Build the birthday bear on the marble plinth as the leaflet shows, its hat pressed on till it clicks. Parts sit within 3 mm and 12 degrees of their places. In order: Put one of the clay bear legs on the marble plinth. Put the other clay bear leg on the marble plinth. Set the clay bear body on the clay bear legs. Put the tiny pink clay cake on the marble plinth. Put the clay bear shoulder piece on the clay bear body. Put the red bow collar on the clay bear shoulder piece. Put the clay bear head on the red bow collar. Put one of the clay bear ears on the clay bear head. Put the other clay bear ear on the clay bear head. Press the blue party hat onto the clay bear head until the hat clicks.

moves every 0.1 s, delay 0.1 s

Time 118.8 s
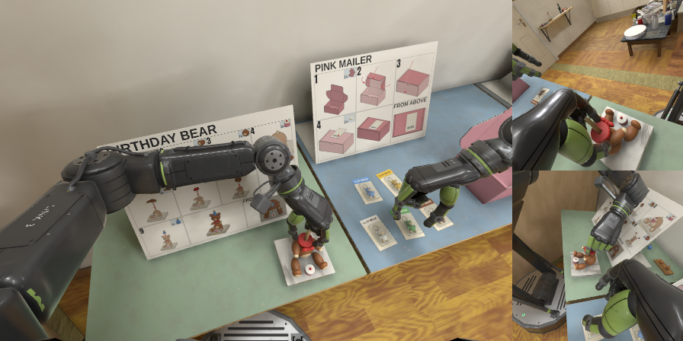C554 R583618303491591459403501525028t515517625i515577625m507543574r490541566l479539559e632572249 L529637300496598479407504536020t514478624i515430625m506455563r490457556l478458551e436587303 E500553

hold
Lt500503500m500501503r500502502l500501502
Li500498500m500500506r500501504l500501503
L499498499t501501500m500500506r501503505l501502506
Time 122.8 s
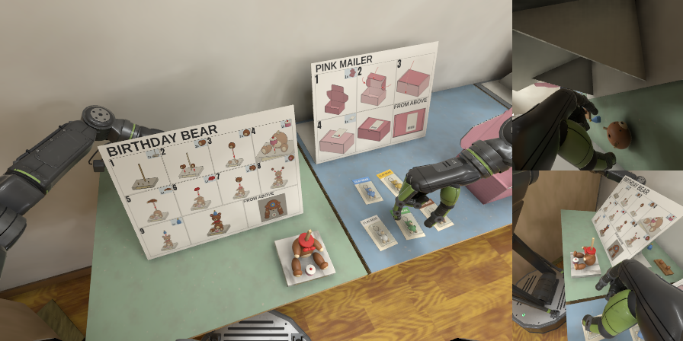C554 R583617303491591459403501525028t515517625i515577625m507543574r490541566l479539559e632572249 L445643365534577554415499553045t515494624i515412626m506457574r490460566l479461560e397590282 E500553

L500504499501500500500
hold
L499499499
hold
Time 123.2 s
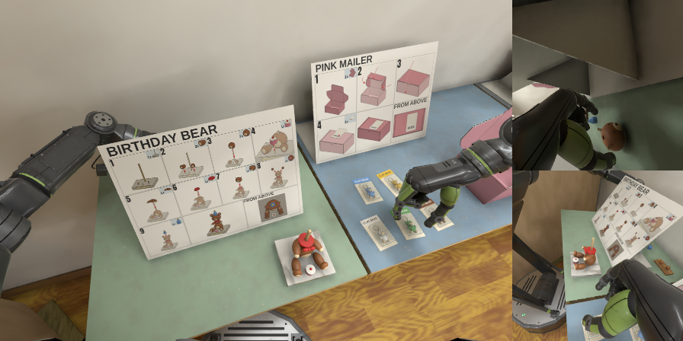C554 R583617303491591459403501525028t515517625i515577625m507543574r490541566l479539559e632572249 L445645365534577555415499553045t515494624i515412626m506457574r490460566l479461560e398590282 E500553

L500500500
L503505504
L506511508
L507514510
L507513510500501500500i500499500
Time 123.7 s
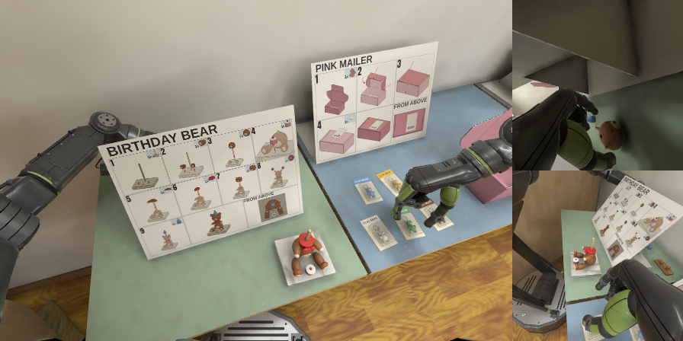C554 R583617303491591459403501525028t515517625i515577625m507543574r490541566l479539559e632572249 L447648367534577555415499553045t515494624i515412626m506457574r490460566l479461560e403592286 E500553

L506511508t500495500i500503500l500500499
L504508506t500498500i500502500l501500500
L501505503t500495500i500504500l500500499
Lt500501500i500499500l501500500
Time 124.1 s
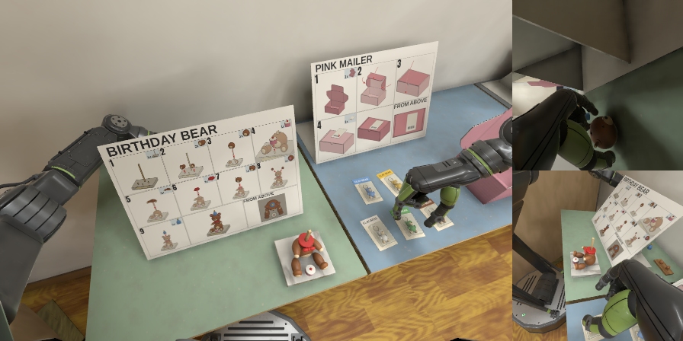C554 R583617303491591459403501525028t515517625i515577625m507543574r490541566l479539559e632572249 L449653370534577554416499554041t515492624i515414626m506457574r490460566l479461559e408593289 E500553

Lt500501500i500499500
Lt500496500i500505500
Lt500490500i500510500
Lt500499500i500499500
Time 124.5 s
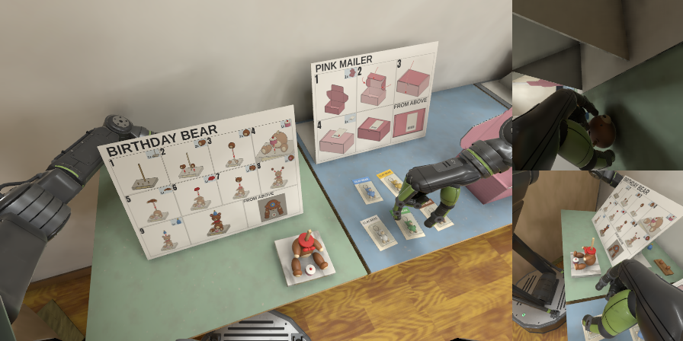C554 R583617303491591459403501525028t515517625i515577625m507543574r490541566l479539559e632572249 L449653371534577554416499554034t515487624i515420626m506457574r490460566l479461559e409593290 E500553

Lt500494499i500504499m500500499r500500499l500500499
Lt501489499i501510499m500500497r500500497l500500498
Lt501485498i501515498l500500497
L500497499m500500497r500500497
L500490498t500484498i501515498m500500497r500500497l501499497
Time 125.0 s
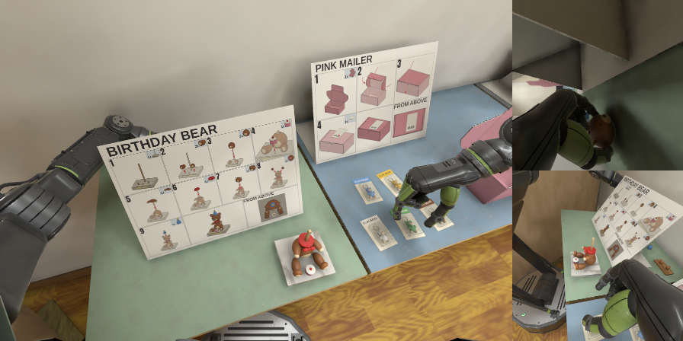C554 R583617303491591459403501525028t515517625i515577625m507543574r490541566l479539559e632572249 L449653371534577554416499554030t515484624i515421625m506456571r490460563l479461557e409593290 E500553

L499483498m500500497r500500497
L499480499m500500497r500500497l501499498
L500481499t501485498m500500497r500499497l500500498
L500488499
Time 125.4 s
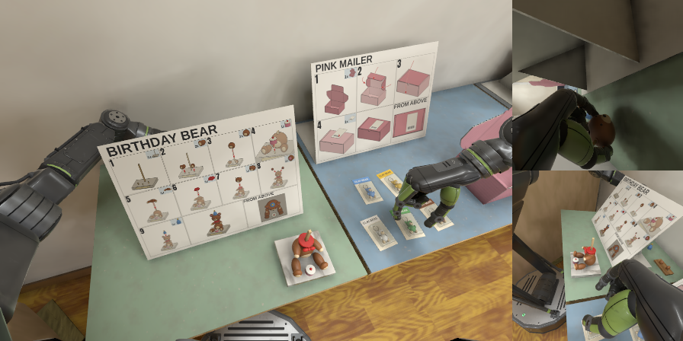C554 R583617303491591459403501525028t515517625i515577625m507543574r490541566l479539559e632572249 L449647371534577554416499554030t515484624i515421625m506456567r490460560l479460554e406591288 E500553

L499495499m500500497r500499498l500500498
hold
Lm500499498r499499498l500499499
L500496499e499496501
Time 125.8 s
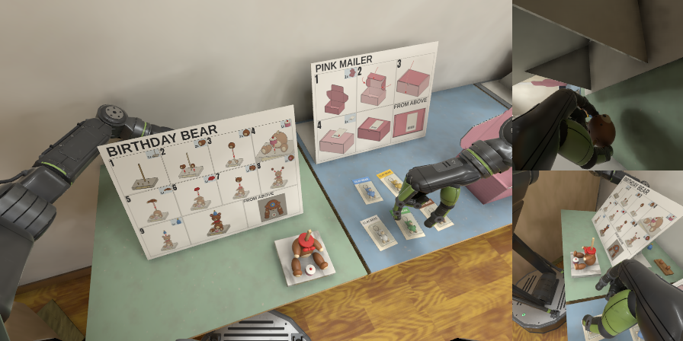C554 R583617303491591459403501525028t515517625i515577625m507543574r490541566l479539559e632572249 L449645371534577554416499554030t515484624i515421625m506456564r490459557l479460552e405590288 E500553

L500483497500499500500e491492498
L500467496500498500500m500499499r500499499l500499499e484488495
L500452494500497500500e479484493
L501443493500496500500e479481493
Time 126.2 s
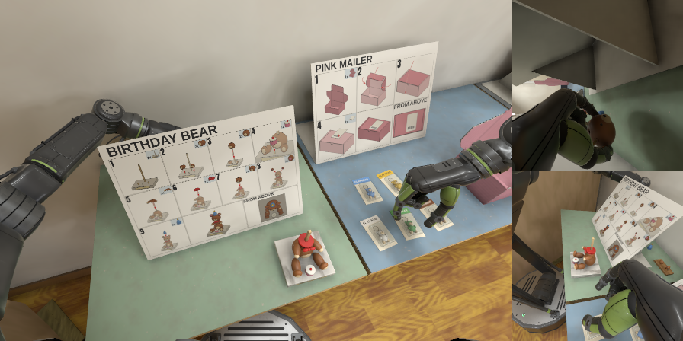C554 R583618303491591459403501525028t515517625i515577625m507543574r490541566l479539559e632572249 L449638370533577555415499553030t515484624i515421625m506455563r490458556l478459551e401588287 E500553

L501438493500496500500e482479495
L502439494500497499500e486477498
L502439494500497499500e488475500
L504440492500496500500
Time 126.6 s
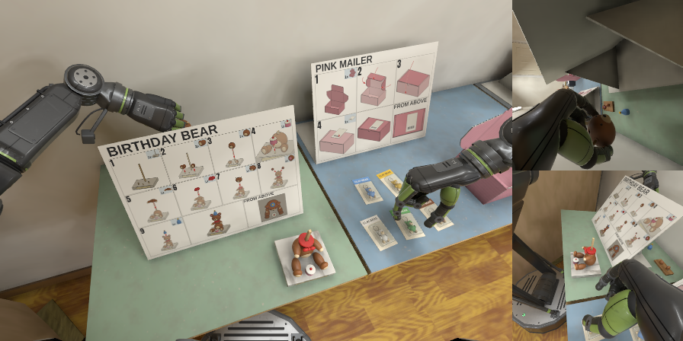C554 R583617303491591459403501525028t515517625i515577625m507543574r490541566l479539559e632572249 L450610368530577557412499547031t515484624i515421625m506455563r490457556l478458551e391576284 E500553

L510440489500496500500
L517445485500496500500
L528453480500495500500
L538461475500495499500
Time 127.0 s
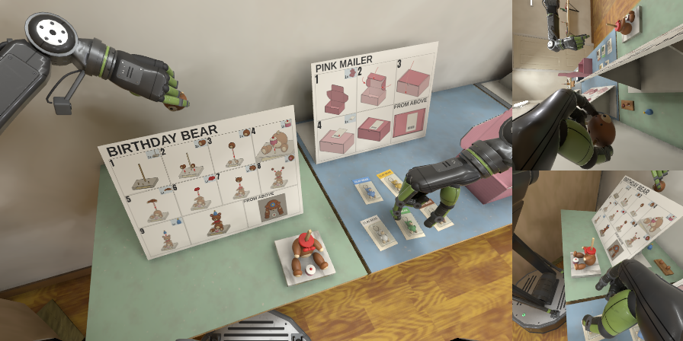C554 R583617303491591459403501525028t515517625i515577625m507543574r490541566l479539559e632572249 L456586363525577559409499541031t515484624i515421625m506455563r490457556l478458551e389567284 E500553

L545475472500495499500e503489506
L549486471500495500500e507492509
L552493470500496500500e512495513
L553497469500496499500e516496516
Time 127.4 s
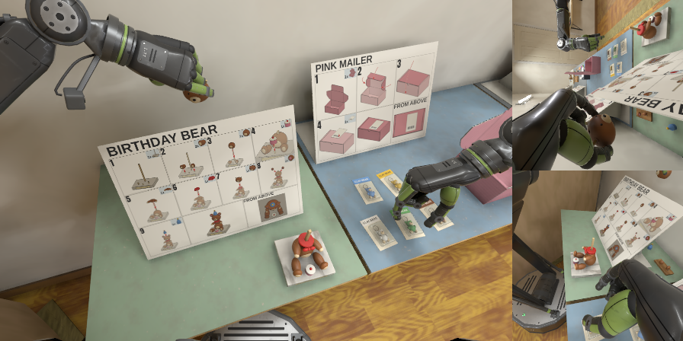C554 R583618303491591459403501525028t515517625i515577625m507543574r490541566l479539559e632572249 L476577352521576561406498534031t515484624i515421625m506455563r490457556l478458551e392564288 E500553

L552499469499496499500e521497519
L552499469500496499500e524496521
L552502468500496499500
L550507466500496500500
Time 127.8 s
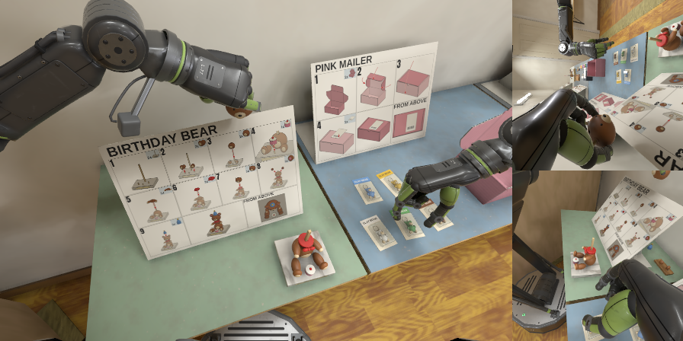C554 R583618303491591459403501525028t515517625i515577625m507543574r490541566l479539559e632572249 L499577339518576562404499528031t515484624i515421625m506455563r490457556l478458551e402562297 E500553

L545512464500495500500
L541519462500495500500t500485497i502515498
L534528461500495499500
L527535461500495499500
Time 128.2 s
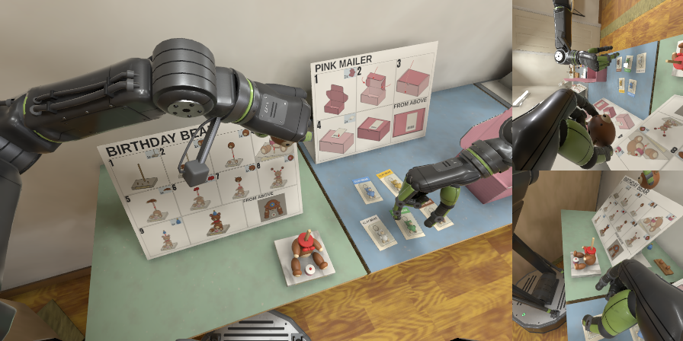C554 R583617303491591459403501525028t515517625i515577625m507543574r490541566l479539559e632572249 L518584325513576563402498522031t515483624i515421625m506455563r490457556l478458551e417566305 E500553

L520541461500495500500
L514543463500495500500
L511544464500496500500
L509542466500496500500
